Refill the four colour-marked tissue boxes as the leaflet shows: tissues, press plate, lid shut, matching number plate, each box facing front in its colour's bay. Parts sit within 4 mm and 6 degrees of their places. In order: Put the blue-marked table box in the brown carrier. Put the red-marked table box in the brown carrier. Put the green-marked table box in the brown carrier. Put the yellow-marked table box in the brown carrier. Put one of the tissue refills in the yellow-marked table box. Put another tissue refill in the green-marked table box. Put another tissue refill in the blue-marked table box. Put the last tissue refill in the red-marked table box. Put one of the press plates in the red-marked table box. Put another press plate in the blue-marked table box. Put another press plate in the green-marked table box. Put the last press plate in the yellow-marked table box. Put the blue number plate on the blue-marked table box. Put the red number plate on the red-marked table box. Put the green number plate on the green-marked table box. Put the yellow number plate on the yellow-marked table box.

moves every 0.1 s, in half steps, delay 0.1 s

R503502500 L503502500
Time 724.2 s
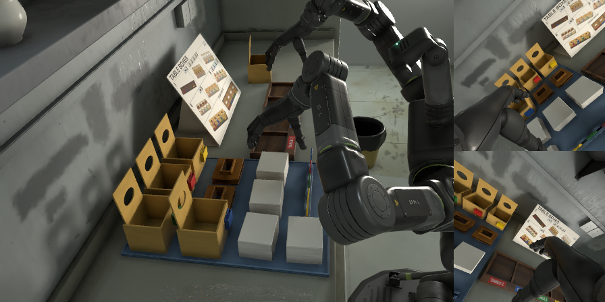C534 R532626538500600500406500534096t515488623i521606624m504606625r487607622l472604602e606612581 L517639458500600500594500466096t515512623i521394624m504394625r487393622l472396602e542624377

R503496500 L503498500
R506486499e496496499 L506488499e494498505
R507476497500500503500e494488498 L507474497500500503500e491492509
R507468497e497476498 L506466499e494482508
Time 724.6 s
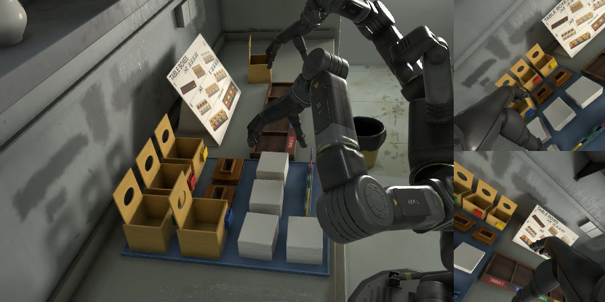C534 R533624538500600500406500534096t515488623i521606624m504606625r487607622l472604602e606611581 L517637458500600500594500466096t515512623i521394624m504394625r487393622l472396602e541624378

R507460497e499468494 L506460499e497472508
R504452498e500462490 L503454500e500466510
R502452501e498462489 L503452500e500466510
R502456501e501460491 L502456501e501466508
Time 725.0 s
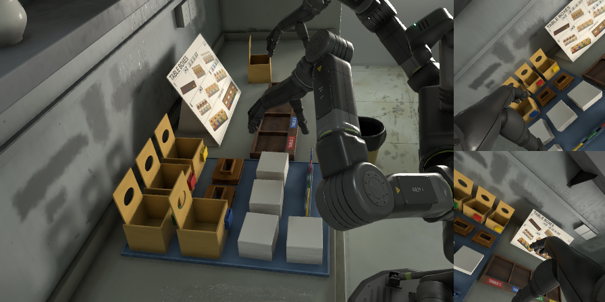C534 R534614537499600500406499534096t515488623i521606624m504606625r487607622l472604602e606605580 L518627458499600500594501466096t515512623i521394624m504394625r487393622l472396602e541618379

R502458501e504458491 L502456501e504462505
R503458500e506458492 L503458500e505462503
R503460500e506458492 L503460500e506464502
R501460498e506458492 L500460500e505464503
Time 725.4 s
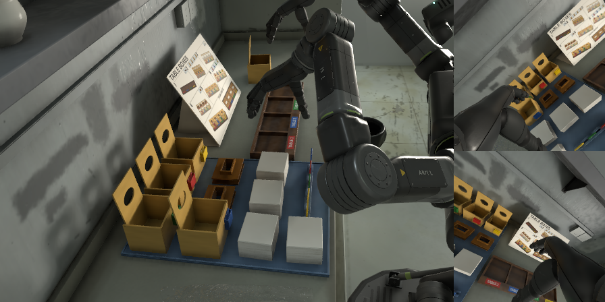C534 R534604537499600500406499534096t515488623i521606624m504606625r487607622l472604602e607596578 L518617458499600500594501466096t515512623i521394624m504394625r487393622l472396602e542610381

R500460500e504460491 L500460500e505464503
R502462501e503462492 L502462501e505464503
R502466501e503462495 L502466501e505466503
R502464501e505460493 L502462501e505464503
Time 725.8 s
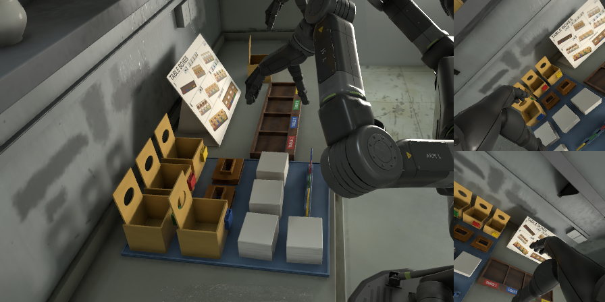C534 R533595537499600500406500534096t515488623i521606624m504606625r487607622l472604602e608587576 L518608458499600500594501466096t515512623i521394624m504394625r487393622l472396602e543602381

R502464501e503460492 L503464500e505466503
R501464498e500462493 L501464498e501468506
R501462498e502460494 L500462500e501466506
R502460501e502458494 L502460501e503464507
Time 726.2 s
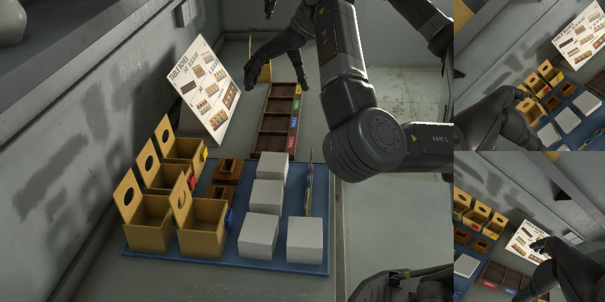C534 R533588538499600500406499534096t515488623i521606624m504606625r487607622l472604602e608579575 L518601458499600500594501466096t515512623i521394624m504394625r487393622l472396602e544595382

R500462503e502460494 L502462501e501464506
R502462501e500460493 L502460501e500464507
R502464501e499462494 L500462500e500468507
R502464501e499462494 L500466500500500500500e500470507
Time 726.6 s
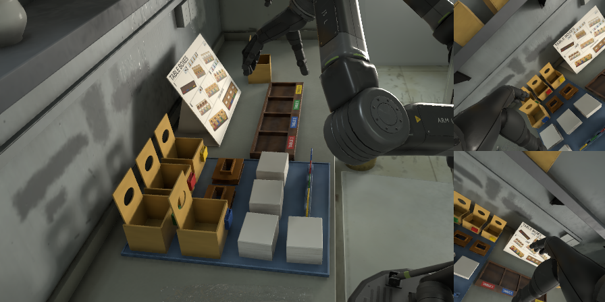C534 R533578538499600500406499534096t515488623i521606624m504606625r487607622l472604602e609570574 L517591458499600500594501466096t515512623i521394624m504394625r487393622l472396602e544587383

R502466501500500500500e498464496 L502468501e497472508
R503470500e498464499 L503470500e497474508
R503478500500500500500e499470502 L503476500e495478507
R502486501e497482500 L503486500498500499500e494490508
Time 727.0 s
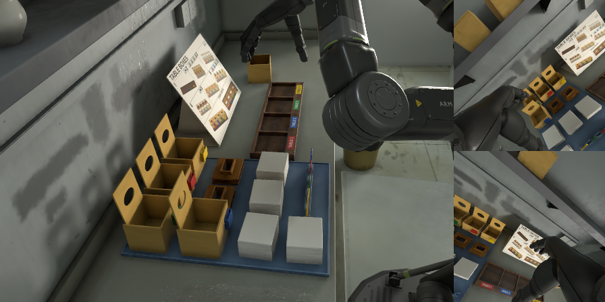C534 R533570538500600500406500534096t515488623i521606624m504606625r487607622l472604602e609563573 L517584458500600500594501466096t515512623i521394624m504394625r487393622l472396602e543582385

L502494501e493500513
L502500501
hold
R503498500500500500500
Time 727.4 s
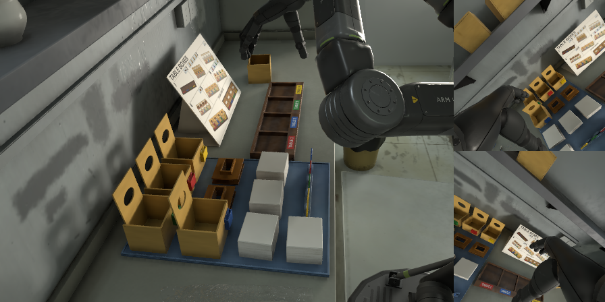C534 R532570538500600500406500534096t515488623i521606624m504606625r487607622l472604602e609561574 L517583458500600499594499466096t515512623i521394624m504394625r487393622l472396602e542581386

hold
L502500497
L498500479e510496475
L494500457e522490452
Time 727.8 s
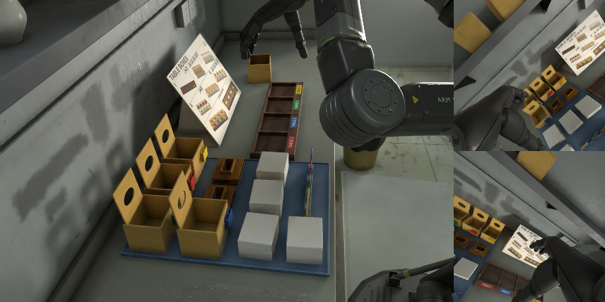C534 R532569538500600500406500534096t515488623i521606624m504606625r487607622l472604602e609560574 L517583458500600499594500466096t515512623i521394624m504394625r487393622l472396602e542581386

R504500498 L488500427e536488430
L485500411e540504420
L486500416
L489500433
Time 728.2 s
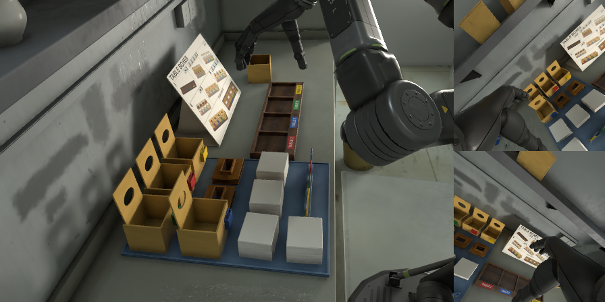C534 R532569538500600500406500534096t515488623i521606624m504606625r487607622l472604602e609560574 L514582441500600500594500466096t515512623i521394624m504394625r487393622l472396602e549580372

L493502458
L497502480500500500500
hold
L503498500
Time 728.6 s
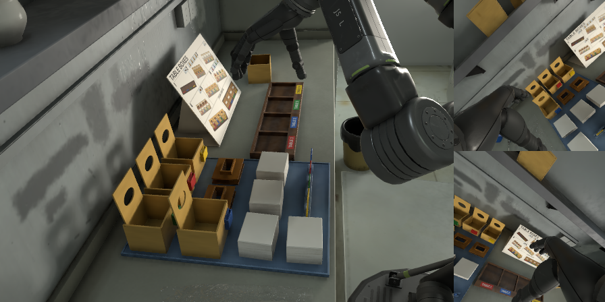C534 R532569538500600500406500534096t515488623i521606624m504606625r487607622l472604602e609561574 L512583433500600500594500466096t515512623i521394624m504394625r487393622l472396602e553583366

hold
hold
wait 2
L506502502
hold
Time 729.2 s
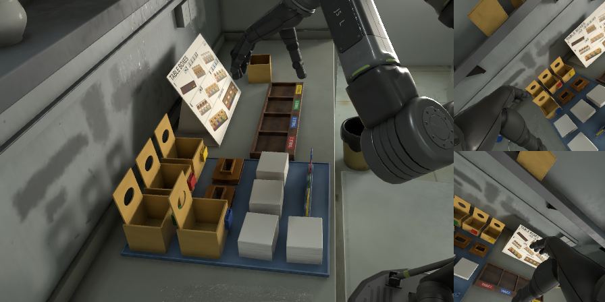C534 R532569538500600500406500534096t515488623i521606624m504606625r487607622l472604602e609560574 L512582433500600500594500466096t515512623i521394624m504394625r487393622l472396602e553583366

hold
hold
B500503504
B499511515
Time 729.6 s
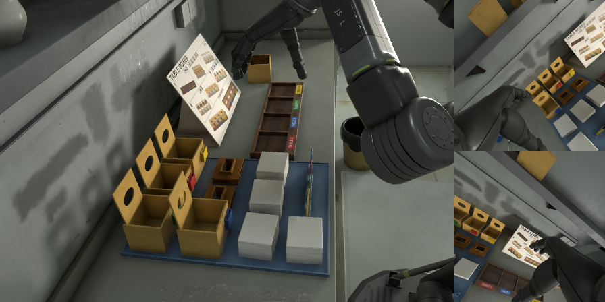C534 R532569538500600500406500534096t515488623i521606624m504606625r487607622l472604602e609560574 L512583433500600500594500466096t515512623i521394624m504394625r487393622l472396602e553583365

B498523530
L500502490 B497534545
B496544556
R499500487 B494551565
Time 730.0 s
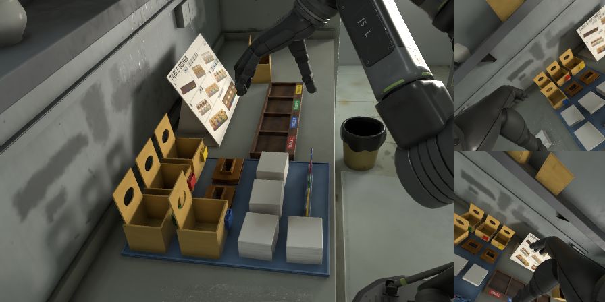C534 R523569516500600499403500524096t515488623i521606624m504606625r487607622l472604602e597560562 L514582410500600499597500476096t515512623i521394624m504394625r487393622l472396602e560583350

B493553570
B493552570
B494551567
B495546560
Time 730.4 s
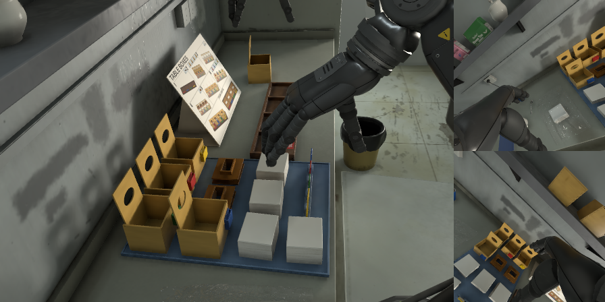C534 R511569467500600500400500503096t515488623i521606624m504606625r487607622l472604602e574560529 L524583361500600500600500497096t515512623i521394624m504394625r487393622l472396602e581583314

B496536548
B498526535
B499515520
hold
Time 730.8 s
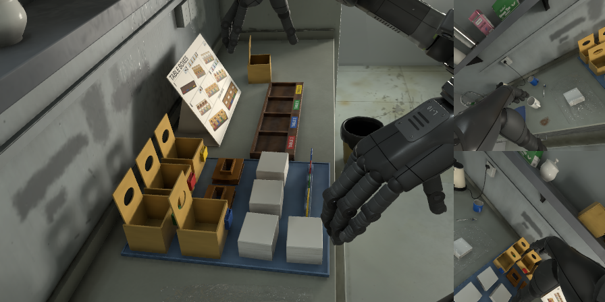C534 R508569434500600501401500490096t515488623i521606624m504606625r487607622l472604602e562561503 L536583332500600500599500510096t515512623i521394624m504394625r487393622l472396602e600583291

hold
hold
hold
hold
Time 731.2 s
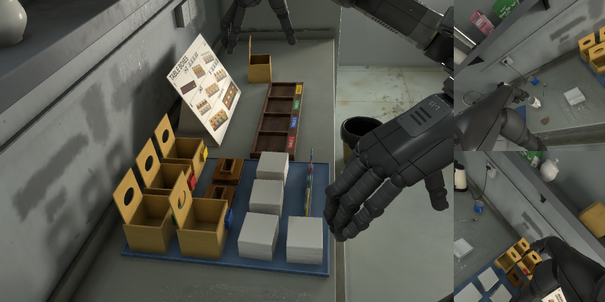C534 R508569436500600500401500489096t515488623i521606624m504606625r487607622l472604602e561561501 L536582334500600499599500510096t515512623i521394624m504394625r487393622l472396602e602583289

hold
hold
hold
hold
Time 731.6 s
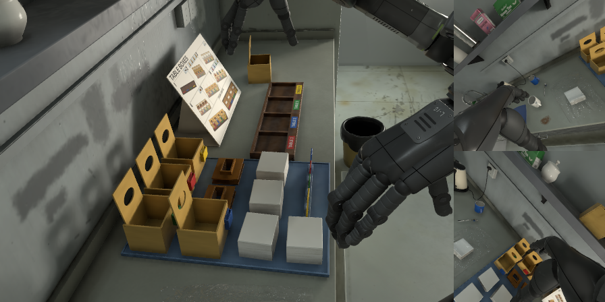C534 R508569435500600500401500489096t515488623i521606624m504606625r487607622l472604602e561560500 L536583332500600500599500511096t515512623i521394624m504394625r487393622l472396602e602583289

hold
hold
hold
hold
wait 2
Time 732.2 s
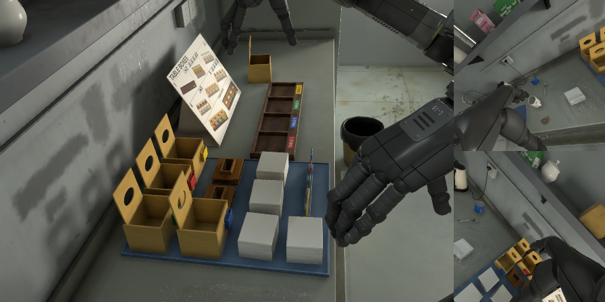C534 R508569435500600500401500489096t515488623i521606624m504606625r487607622l472604602e561560501 L536582332500600500599500511096t515512623i521394624m504394625r487393622l472396602e602583289

hold
hold
R505502503
hold
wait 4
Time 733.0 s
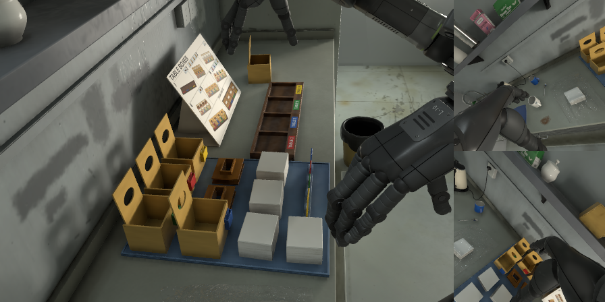C534 R508569435500600500401500489096t515488623i521606624m504606625r487607622l472604602e561561501 L536582332500600500599500511096t515512623i521394624m504394625r487393622l472396602e602583289

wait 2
R502506497496500499500
R501512491492500497500
R500520483486500495500
R499526474480502493500
R499530467475502490500e493514503
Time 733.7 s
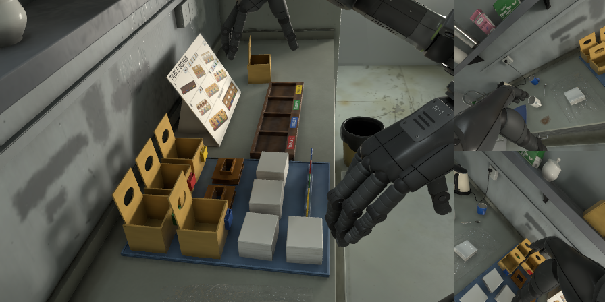C534 R508571432502600494401502489096t515488623i521606624m504606625r487607622l472604602e560562501 L536582332500600500599500511096t515512623i521394624m504394625r487393622l472396602e602583289

R500536458468502487500e491520506
R502540452461504482500e487530505
R506542447457508477500e485536504
R509542443452510471500e485540507
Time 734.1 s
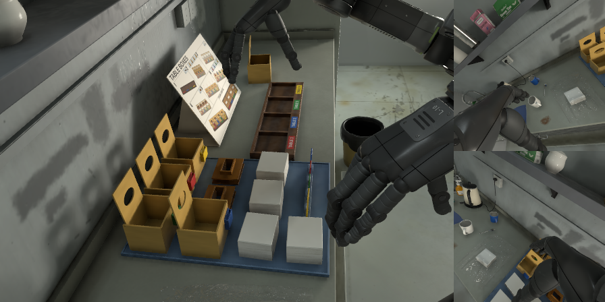C534 R508579422513595471401510490096t515488623i521606624m504606625r487607622l472604602e558568502 L536582332500600500599500511096t515512623i521394624m504394625r487393622l472396602e602583289

R512540439447512467500e486546510
R514536439443516459500e487550511
R516532440439520451500e487556511
R515524442436524442500e491560513
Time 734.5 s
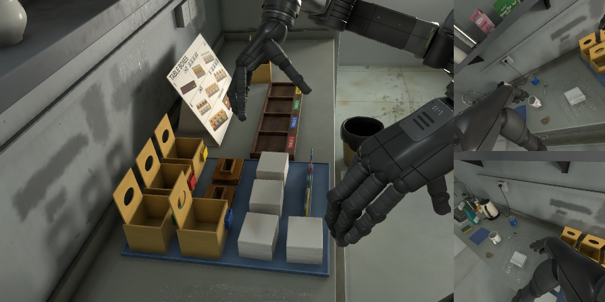C534 R511586407530571437406533492096t515488623i521606624m504606625r487607622l472604602e555578504 L536583332500600500599500511096t515512623i521394624m504394625r487393622l472396602e602583289

R510518448435526433500e492564511
R506512457434528428500e497564515
R502506467432530419500e500566514
R494504478433530415500e502568514
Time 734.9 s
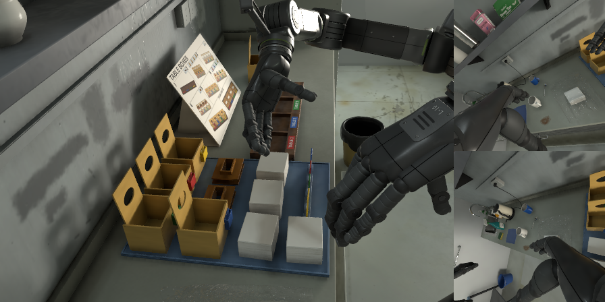C534 R514588394536515408429569483096t515488623i521606624m504606625r487607622l472604602e553591506 L536582332500600500599500511096t515512623i521394624m504394625r487393622l472396602e602583289

R485498490434528413500e507568515
R481496499434526413500e506560509
R478494506435526416500e511556513
R475498514438526421500e510552507
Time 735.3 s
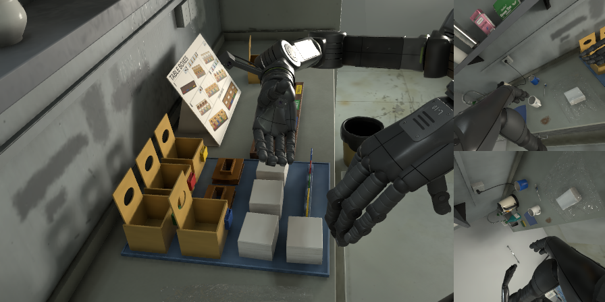C534 R509585391505454411476586454096t515488623i521606624m504606625r487607622l472604602e554605509 L536582332500600500599500511096t515512623i521394624m504394625r487393622l472396602e602583289

R476496520439524427500e510542507
R475502524443524432500
R477512528449526437500
R481520530455528439500
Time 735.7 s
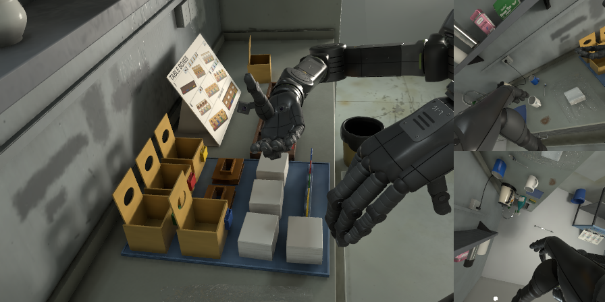C534 R501583395455431442508561421096t515488623i521606624m504606625r487607622l472604602e556615511 L536583332500600500599500511096t515512623i521394624m504394625r487393622l472396602e602583289

R484534533460528439500e506524499
R490550535465530438500e507530497
R496566536471530437500
R502576538475532435500
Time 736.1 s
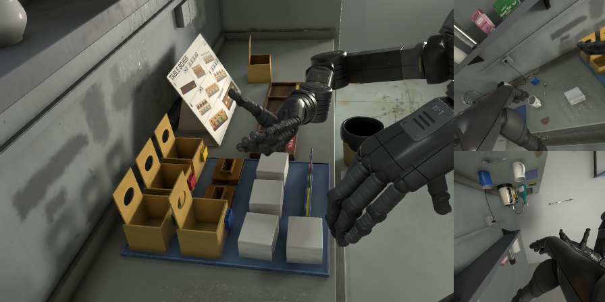C534 R496591403417450475511529405096t515488623i521606624m504606625r487607622l472604602e557620511 L536582332500600500599500511096t515512623i521394624m504394625r487393622l472396602e602583289

R507588542475532433500
R513594547472534429500
R517598552466538424500e503520495
R520592554458542425500e503516495
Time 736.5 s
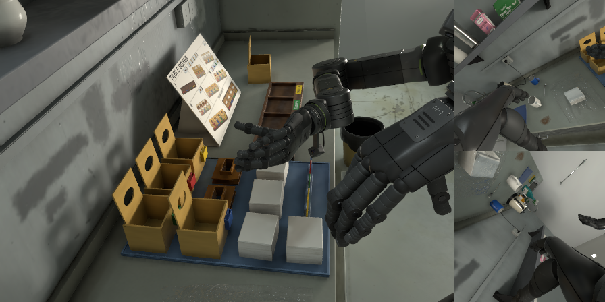C534 R496612413400497503497508400096t515488623i521606624m504606625r487607622l472604602e559626510 L536583332500600500599500511096t515512623i521394624m504394625r487393622l472396602e602583289

R519578553450546432500e505518493
R513560547448548443500e503518492
R509546539449548454500e502514494
R507538535452546461500e503512492
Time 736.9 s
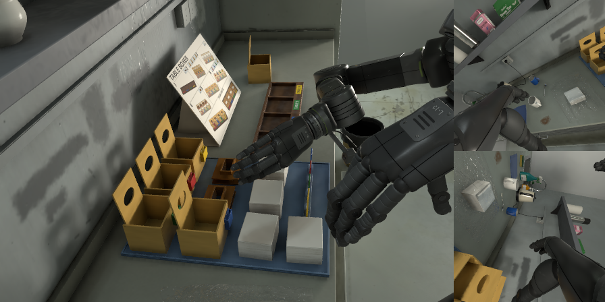C534 R500631425418551525462484409096t515488623i521606624m504606625r487607622l472604602e560630509 L536582332500600500599500511096t515512623i521394624m504394625r487393622l472396602e602583289

R505528528453544466500e502512494
R504524525455542470500e502512494
R503522524459540475500e502512494
R502518521462538480500e502510497
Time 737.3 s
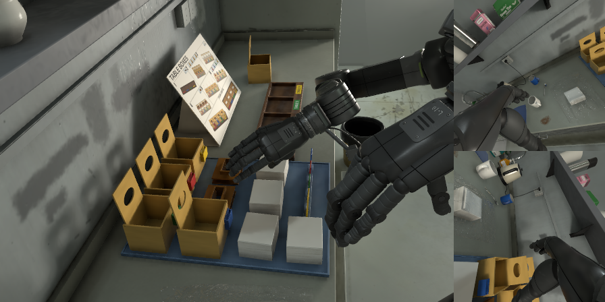C534 R502639431445580524429471436096t515488623i521606624m504606625r487607622l472604602e561633508 L536583332500600500599500511096t515512623i521394624m504394625r487393622l472396602e602583289

R503516520466536483500e502508497
R502514518470534483500e501506496
R501512516473532486500e501506496
R502512514477528488500e501506496
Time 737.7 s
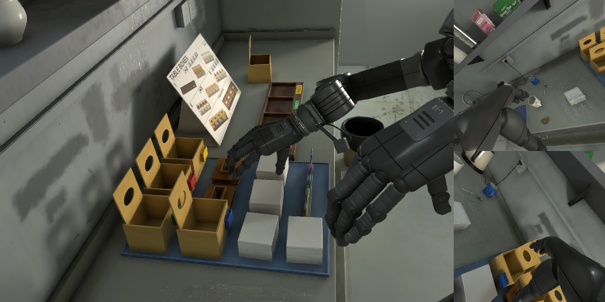C534 R503643435463592514411469467096t515488623i521606624m504606625r487607622l472604602e562635508 L536582332500600500599500511096t515512623i521394624m504394625r487393622l472396602e602583289

R503510512480524490500e501504498
R503508510483520493500e501504498
R501504508486516495500e501502498
R501504508491512496500
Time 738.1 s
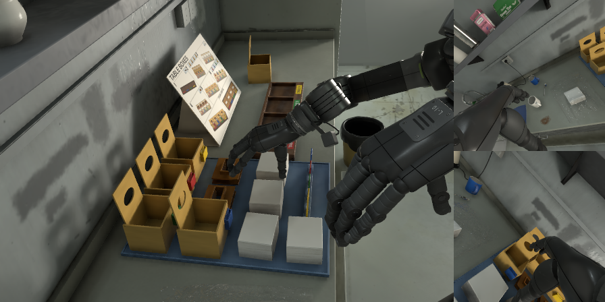C534 R503645437472596505404473489096t515488623i521606624m504606625r487607622l472604602e562637507 L536582332500600500599500511096t515512623i521394624m504394625r487393622l472396602e602583289

R503504507495508497500
R503504502497504498500
R502502501
hold
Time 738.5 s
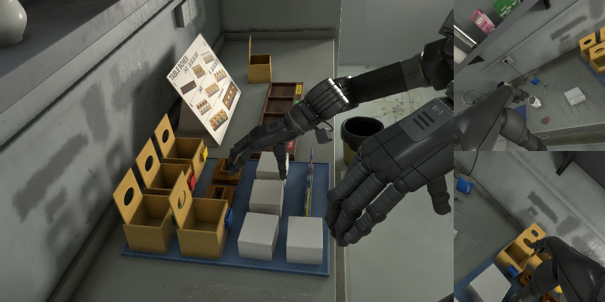C534 R503646438475597502403475497096t515488623i521606624m504606625r487607622l472604602e563637507 L536582332500600500599500511096t515512623i521394624m504394625r487393622l472396602e602583289

hold
R487516501t500501500i500499500m500499500r500499500l500499500
R471534499t500506501i500494501m500493500r500493500l500495503
R452554498t500511501i500489501m500488500r500488500l500492504
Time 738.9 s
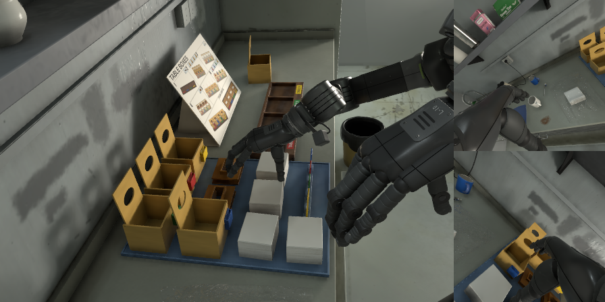C534 R501648438476597502403476497096t515489623i521604625m504606625r487606622l472603603e563638507 L536582332500600500599500511096t515512623i521394624m504394625r487393622l472396602e602583289

R436564496t500515501i500486501m500488500r500488500
R430572494t500513500i500488500m500488500r500488500l501493503
R432572495t500512500i500489500m500488500r500488500l501493503e495512477
R444562496t500513500i500489500m500488500r500488500l500489502e494508481
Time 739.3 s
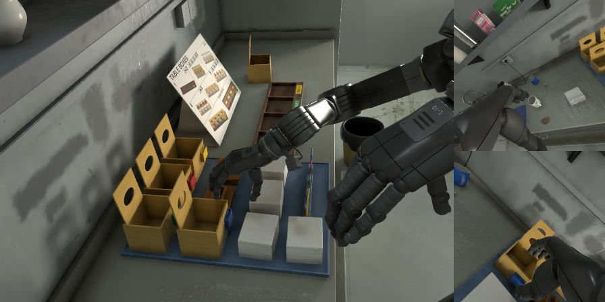C534 R487662436476597502403476497068t515506624i521588626m504589625r488589622l472594607e563641503 L536583332500600500599500511096t515512623i521394624m504394625r487393622l472396602e602583289

R458544497499500504500t500513500i500489500m500488500r500488500l500486501
R475526497t500510500i500488500m500488500r500488500l500488500
R487514501t500509500i500488500m500488500r500488500l500489500
R496506502t500508500i500494500m500495500r500495500l500493500
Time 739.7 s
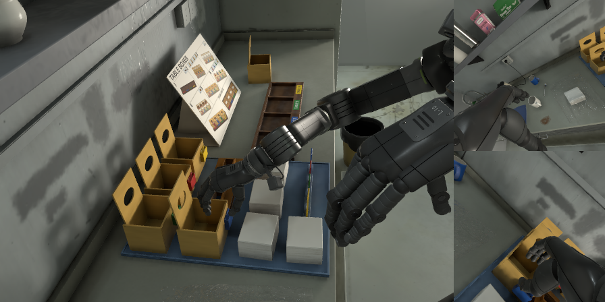C534 R479670435475597502403475497038t515520624i521573626m504573625r488573622l473578609e562643499 L536582332500600500599500511096t515512623i521394624m504394625r487393622l472396602e602583289

Rt500502500i500496500m500495500r500495500l500495500
Rt500503500i500498500l500496500
Rt500506499i500495499r500498500
Rt500502500i500499500
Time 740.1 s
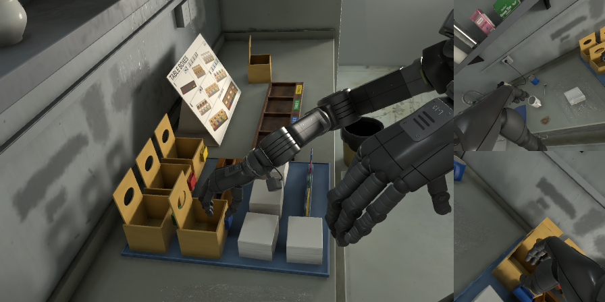C534 R478671435475597502403475496026t515526625i521567626m504567625r488567622l472570609e562643498 L536582332500600500599500511096t515512623i521394624m504394625r487393622l472396602e602583289

R502500501e508520486
Re519542470
Re525552459
Re525550454
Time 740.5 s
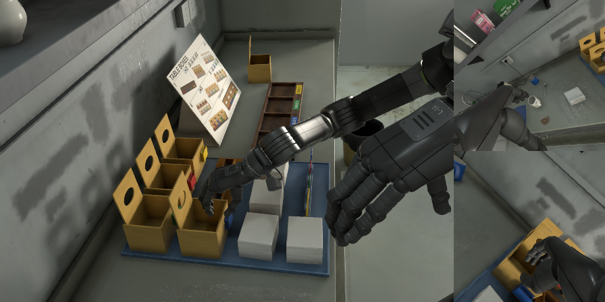C534 R478670435475597501403475496024t515527624i521566626m504567625r488567622l472569609e564648495 L536582332500600500599500511096t515512623i521394624m504394625r487393622l472396602e602583289

Re525548449
Re524542446
Re525538441
Re525534437
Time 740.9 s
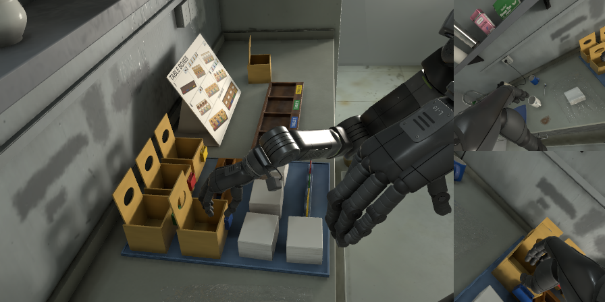C534 R478670435475597501403475496024t515527624i521566626m504567625r488567622l472569609e570658485 L536583332500600500599500511096t515512623i521394624m504394625r487393622l472396602e602583289

R502502501e526530433
Re520520441
hold
hold
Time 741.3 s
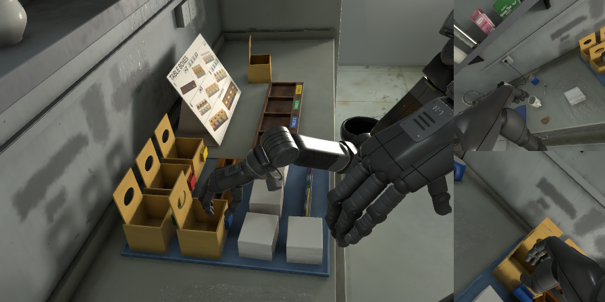C534 R478670435475597501403475497024t515527624i521566626m504567625r488567622l472569609e575665472 L536582332500600500599500511096t515512623i521394624m504394625r487393622l472396602e602583289

hold
R502520504e502502511
R502538504e503502527
R503548502e503502534
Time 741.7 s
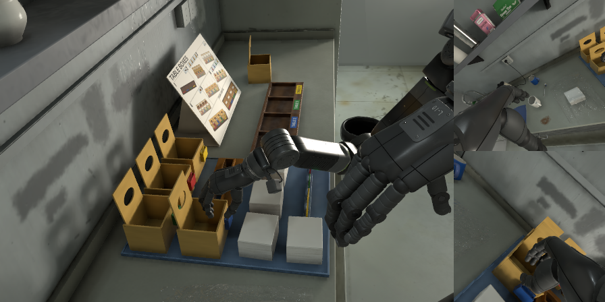C534 R478673435475597502403475496024t515527624i521566626m504567625r488567622l472569609e576665472 L536583332500600500599500511096t515512623i521394624m504394625r487393622l472396602e602583289

R503544502e501498530
R503534502e501498523
R502520501e498496516
hold
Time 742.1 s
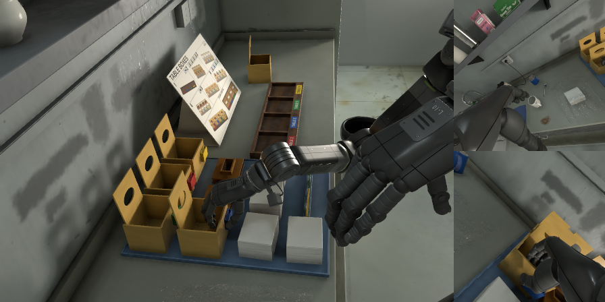C534 R479681435474597502403475497024t515527624i521566626m504567625r488567622l472569609e577665478 L536582332500600500599500511096t515512623i521394624m504394625r487393622l472396602e602583289

R500502503
hold
Rt500505500i500494500m500495500r500495500l500495500
hold
Rt500505500i500493500m500495500r500495500l500495500
